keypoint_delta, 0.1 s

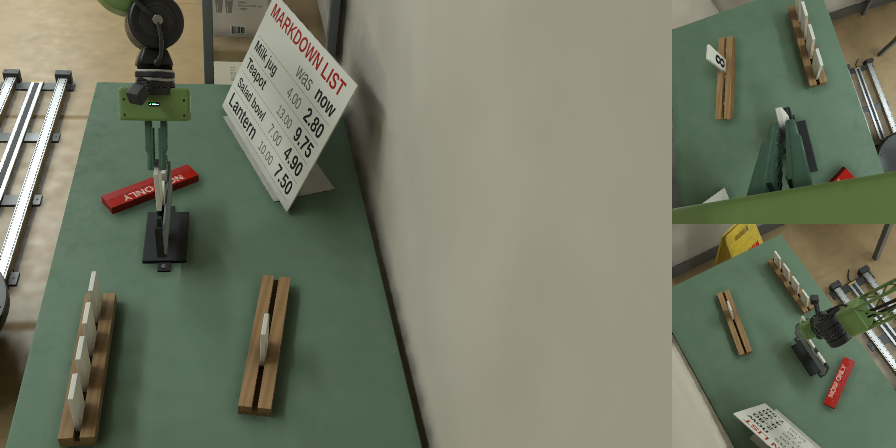R -231 738 957, 6 85 -53, -99 0 -12, 7. Base. Camera 937, 6 65 76, 100 -9 0

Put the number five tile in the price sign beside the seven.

R500504500494501498508501500 B500500500
